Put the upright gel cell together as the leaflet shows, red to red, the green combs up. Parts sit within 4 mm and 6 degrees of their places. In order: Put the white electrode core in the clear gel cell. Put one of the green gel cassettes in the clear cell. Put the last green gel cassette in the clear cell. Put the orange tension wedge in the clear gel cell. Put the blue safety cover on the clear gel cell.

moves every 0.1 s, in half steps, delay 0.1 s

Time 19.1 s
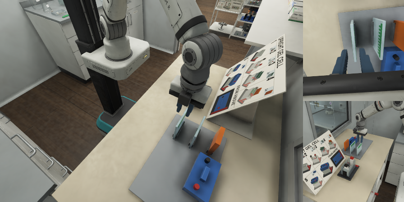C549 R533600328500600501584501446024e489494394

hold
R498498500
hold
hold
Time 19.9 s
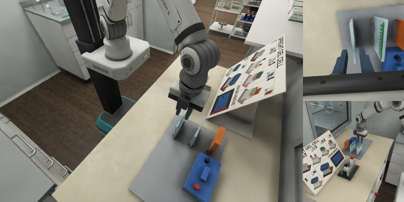C549 R532604327500600500584500446024e490495393

R498540500500498500500
R500528500
R500514502
R500504500
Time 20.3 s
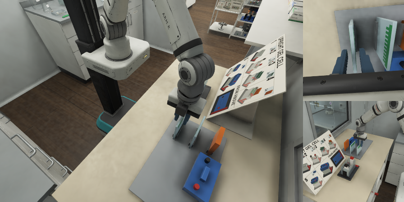C549 R532612327500600500584500446024e492498390

hold
R500498500500500500476
hold
R500500500
hold
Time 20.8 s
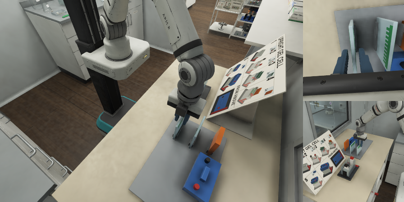C549 R532612327500600500584500446017e492499390

hold
hold
hold
hold
R500488500
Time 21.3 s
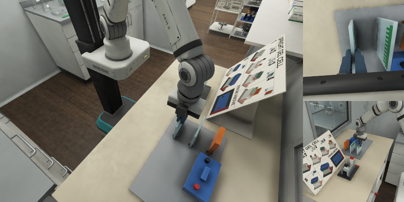C549 R532612327500600500584500446006e492499390

R500472500
R500448500
R499432506
R496436524
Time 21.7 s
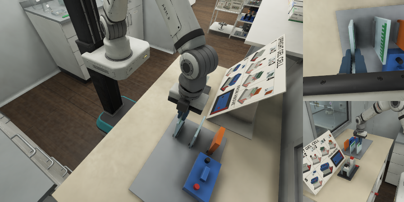C549 R532604327500600500584500447006e490496392

R495452549
R493470573
R491478591
R489482599
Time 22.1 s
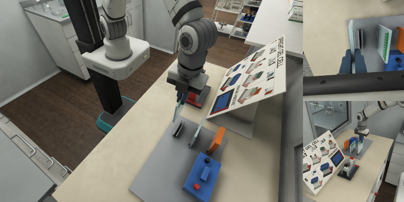C549 R531595339500600500585500447006e486489402

R489482601
R497482601
R507480600502498500500
R523480596
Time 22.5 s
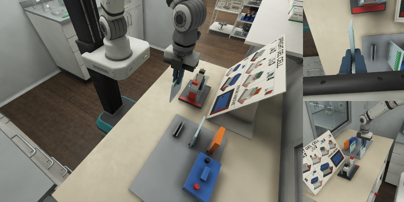C549 R529591361500600499585500447006e480481417

R539482589
R561484575
R578484559
R585490544
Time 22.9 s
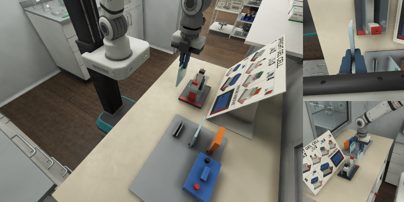C549 R539587379499600500585500447006e478478427

R579498531502498500500
R556506519
R531512509
R510508503
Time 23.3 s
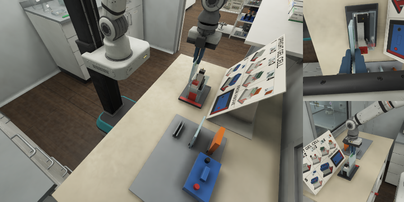C549 R554587385499600500585501448006e486480427

hold
R500500500
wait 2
R504502498
R506506495
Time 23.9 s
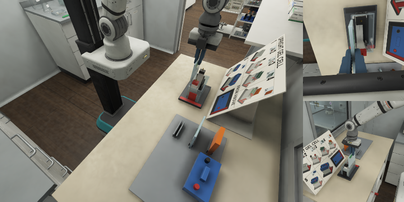C549 R554588386499600500585501448006e488481426

R507510493
R506514495
R502514498
R500516500
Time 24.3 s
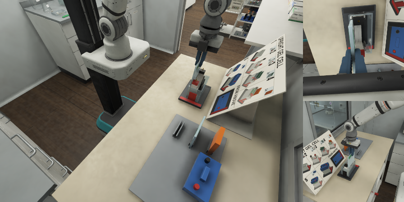C549 R556590385499600501585501448006e490482425

R500520500
R498528500
R498542500
R498554502
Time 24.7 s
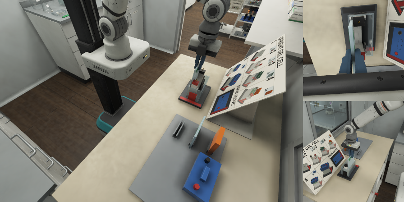C549 R556595384499600501585501448006e492483424

R500556502
R498552500
R498538500
R500522500
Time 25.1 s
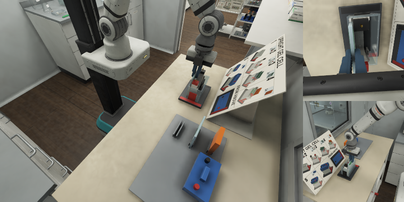C549 R555607385499600500585501448006e497486420

R500510500
hold
hold
R500500500500500500514
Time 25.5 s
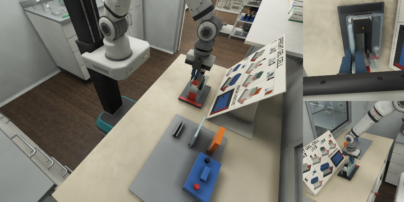C549 R555610385499600500585501448006e499487419

hold
hold
hold
hold
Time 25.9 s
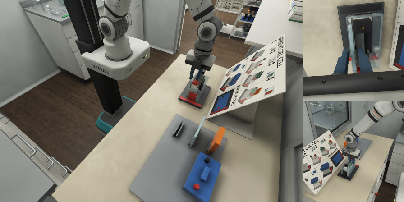C549 R555610385499600500585501448020e499487419

hold
R500486500
R500470500
R498444498
R497428490500500500504
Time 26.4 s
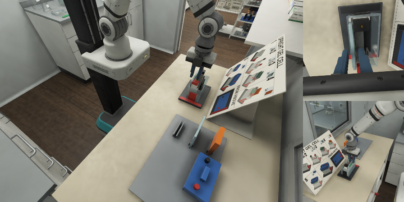C549 R555604384499600500585501448020e496485421

R495436464
R492458434500502500500
R490482411
R488500399
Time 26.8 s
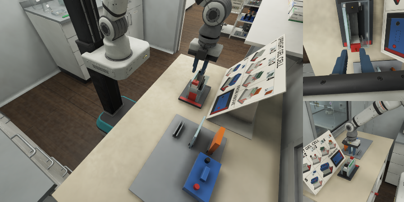C549 R554594374500600500585500447024e492484420

R486508397
R486508395
R486508395498502500500
R486508397
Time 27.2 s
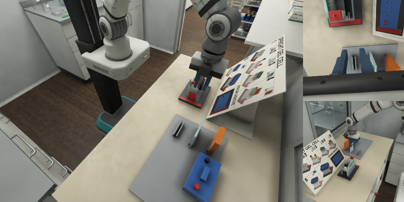C549 R551595352500600501585501447024e494489409

R486508397
R486508397
R487510403498502500500
R488514415
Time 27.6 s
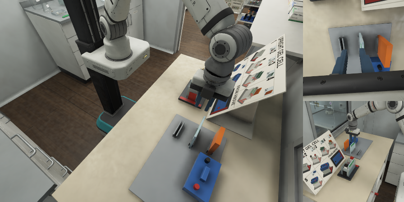C549 R549597329500600501584501446024e497497396

R493516442
R495518468
R499510488
hold
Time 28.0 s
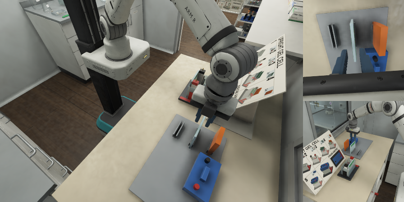C549 R547600318499600500584501446024e498504387

hold
hold
R498510500
R498524498
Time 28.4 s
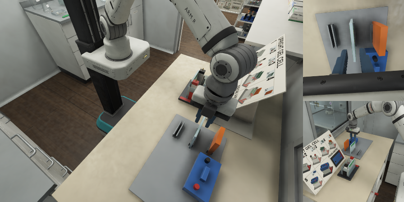C549 R547600318500600500584500446024e498504387

R498538498
R500544500
R500540500
R500528500
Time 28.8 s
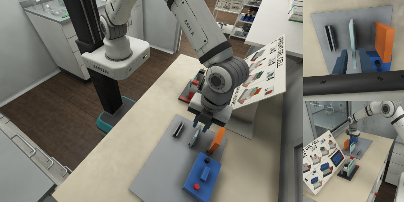C549 R547609318499600500584500446024e499507385

R498514500
hold
hold
R500500500500500498476
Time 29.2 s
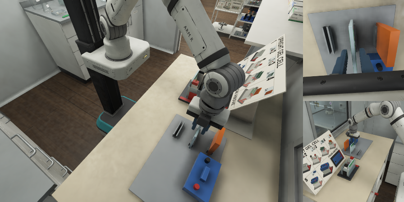C549 R547612317499600500584500446024e500508384

hold
hold
hold
hold
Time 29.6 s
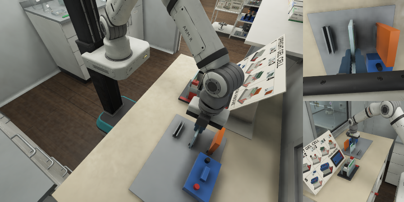C549 R547612317500600500584500446007e500508384

hold
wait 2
R500486500
R500468500
R502442502
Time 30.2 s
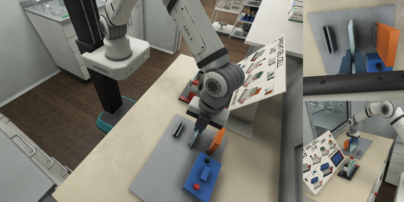C549 R547611317500600500584500446006e499508384

R507422507
R525426528
R543444552502498502500
R555466571
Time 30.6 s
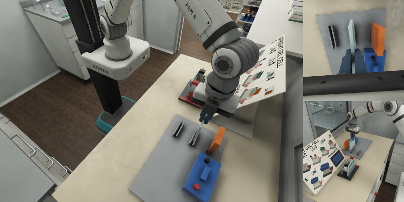C549 R549597320501600500584499446006e498502389

R558480581
R553484589
R545484594
R533484597
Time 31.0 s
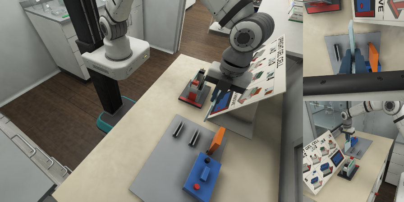C549 R561591337499600500585501447006e501498399

R522484602500498500500
R510484604
R502484604
R493488597
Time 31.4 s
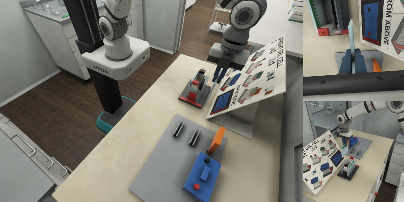C549 R566588360499600499585500447006e500491411

R488494587
R488504561
R493510533
R497510512
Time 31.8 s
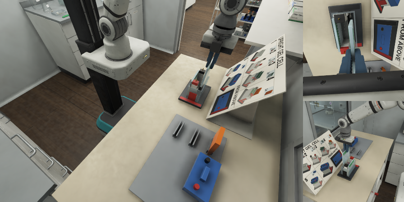C549 R564587378499600499585500447006e495485421

hold
hold
hold
R498504500
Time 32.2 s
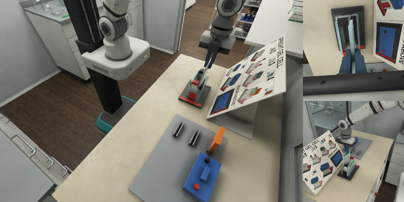C549 R564588380499600500585501447006e495485422

R494510505
R494514505
R498516502500498500500
R500518500
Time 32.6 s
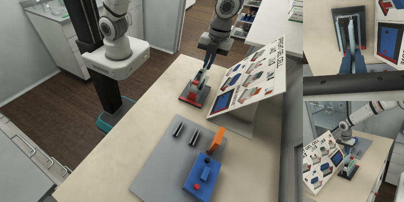C549 R563590380499600500585501447006e495485422

R500524500
R498538500
R498554500
R498562500
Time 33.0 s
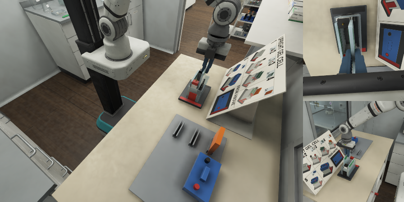C549 R563596380499600500585501448006e498486420

R498560502
R498544502
R500526500
R500512500
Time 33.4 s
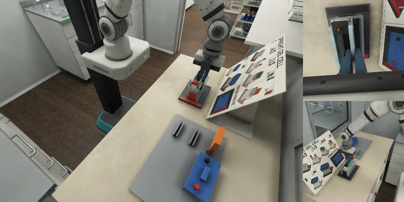C549 R563609380499600500585501448006e503490417

hold
hold
R498500500500500500514
hold
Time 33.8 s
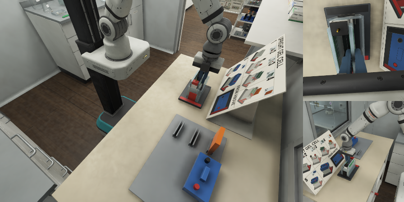C549 R563610380499600500585501448006e504491416

hold
hold
hold
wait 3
R500488500
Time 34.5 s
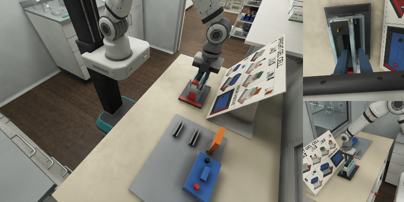C549 R563610380499600500585501448020e504491416

R500470500
R500444498500502500500
R499428490500506500540
R497436466500520500540
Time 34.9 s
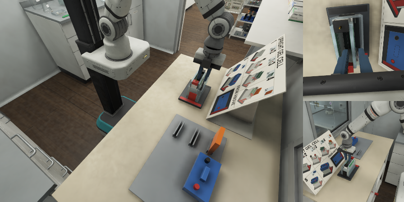C549 R563604380499600500585501448020e501488418

R494456438500536500540
R494480418500550500540
R494498410500560500540
R493506408500566500540
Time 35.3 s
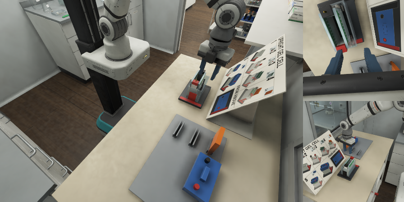C549 R562594368499600500569500428048e498488415

R495508406500566500532
R497506406500566498500
R499506408498566498500
R499506408498566500500
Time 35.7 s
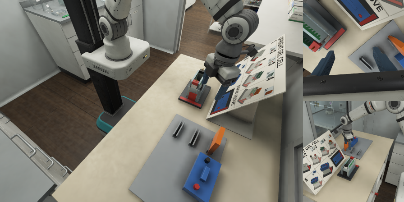C549 R561595348500600501526501403084e501494404

R503508407500566500500
R505508409500566500500
R507506409498564500500
R510508411498554498500
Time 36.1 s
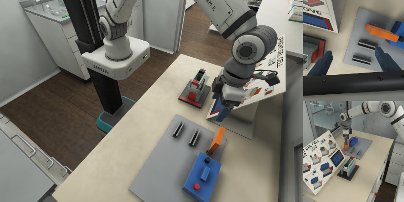C549 R562596325499600501470501405089e505508388

R508514419498542498500
R505518443500524500500
R503518472500508500500
R503510490
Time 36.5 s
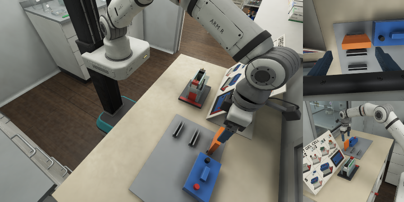C549 R564599311500600501447500415089e507517381

hold
hold
hold
hold
R498510500
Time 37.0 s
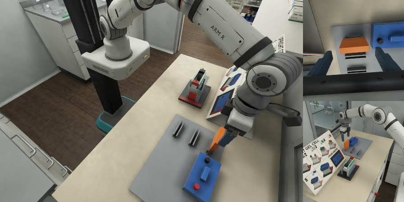C549 R564600309500600500446500416089e508519379

R498522500
R498536500
R498544500
R500540500
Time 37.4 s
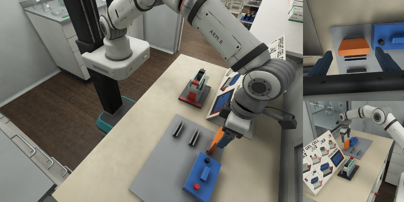C549 R564605309500600500446500416089e508520379

R500528500
R500514500
hold
hold
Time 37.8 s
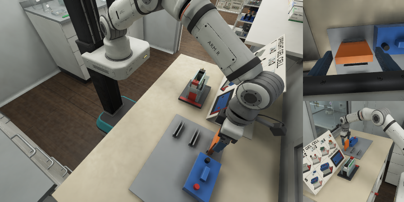C549 R564612309500600500446500416089e509523378

R500500502500500500471
hold
hold
R498498500
hold
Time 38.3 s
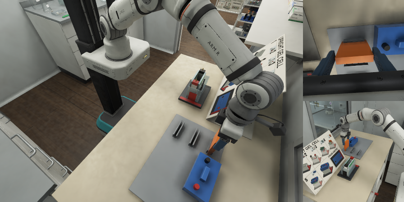C549 R564612309500600500446500416073e509523378

hold
hold
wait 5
R500484502
R500464502
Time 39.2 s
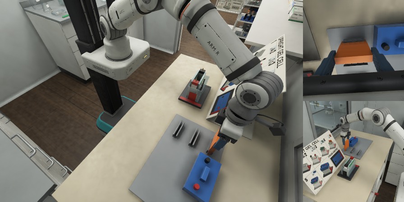C549 R564612309500600500446500416071e509522378

R500436502
R499424508
R501430536
R504448568
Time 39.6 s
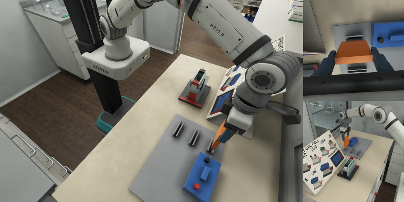C549 R564598311500600500446500416071e508518380

R507458592
R506464604
R506468608500498500500
R508468608
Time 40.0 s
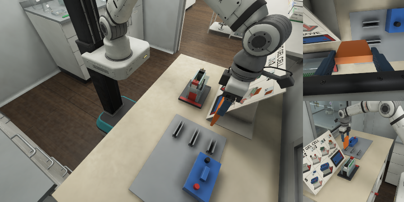C549 R565590331500600500446500416071e504503393

R508466608
R506466606
R506468608
R506468606502498500500
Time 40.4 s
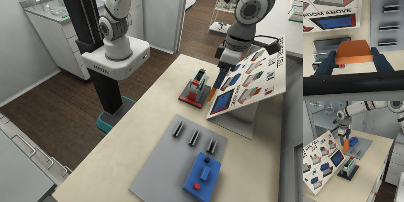C549 R566583355500600499447499415071e500492408

R508472602
R507478594
R504492568
R504504538
